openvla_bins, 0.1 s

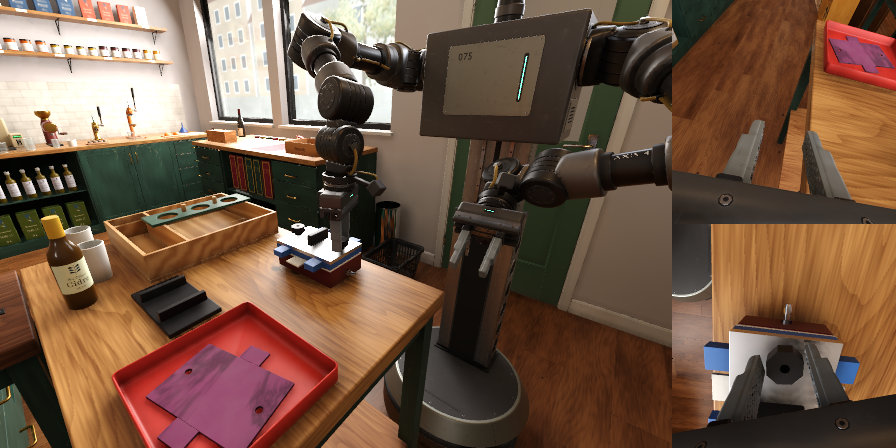R 10 38 670, 2 93 38, -35 36 -87, 40. L 233 71 533, -53 75 -39, -76 -23 60, 38. Camera 382, -2 -92 -38

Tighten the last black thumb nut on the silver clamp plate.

128 128 128 128 96 115 94 128 128 128 128 128 128 89
